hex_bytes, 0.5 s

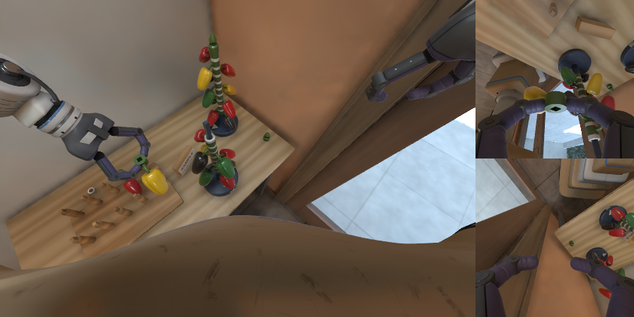R 264 217 223, -1 99 15, -100 0 -9, 39, tips 0 -28 130, 0 27 131. L -225 373 177, 45 89 -8, 16 0 99, 21, tips 0 20 129, 0 -17 130. Base. Camera 1435, 0 89 45, 100 0 0

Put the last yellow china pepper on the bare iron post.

8007F9802800800800AFD80080080080080080023EA3763E7CE79F74FF26800800800800800800800800800
